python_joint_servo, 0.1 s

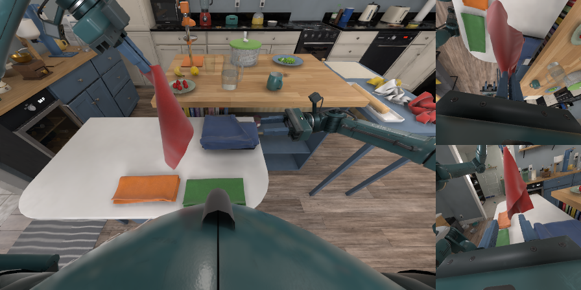R joints 68 60 -86 88 -9 60 -105, 470 -158 1081, 0 99 -10, 100 0 1, 44. L joints 87 44 -49 94 97 -102 -39, 495 183 1259, 21 -42 -88, 97 3 22, 4. Torso joints 476. Base. Head 0 49. Camera 107 0 1401, 66 0 -75, 0 -100 0
right.servo_j([1.180, 1.047, -1.501, 1.537, -0.150, 1.055, -1.840])
right.gripper.move(0.044)
left.servo_j([1.522, 0.766, -0.853, 1.638, 1.693, -1.777, -0.680])
left.gripper.move(0.004)
torso.move(0.476)
base.move(0.000, 0.000, 0.000)
head.move(0.001, 0.852)

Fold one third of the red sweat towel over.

left.servo_j([1.535, 0.739, -0.857, 1.643, 1.692, -1.783, -0.670])
left.gripper.move(0.000)
